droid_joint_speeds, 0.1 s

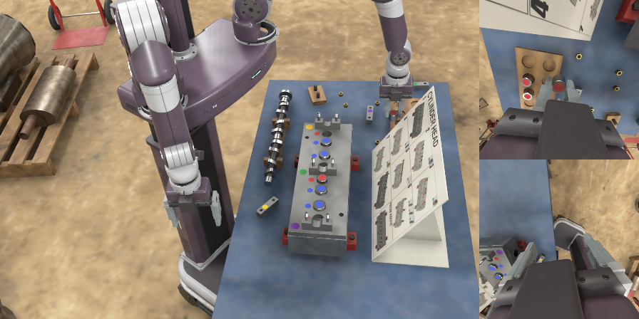R joints 33 19 34 121 1 6 18, 283 -333 231, 1 0 -100, -79 -61 0, 94. L joints 33 60 19 85 0 14 -93, 403 410 99, 1 1 -100, -87 -49 -1, 28. Torso joints 900. Base. Camera 975 -797 1196, -53 49 -69, 75 65 -12

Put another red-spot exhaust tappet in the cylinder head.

[0.00, 0.00, 0.00, 0.00, 0.00, 0.00, 0.00, 0.00, -0.45, -0.55, 0.22, 0.62, 0.01, -0.29, 0.45, 0.82, 0.000, 0.000, 0.000, 0.00]
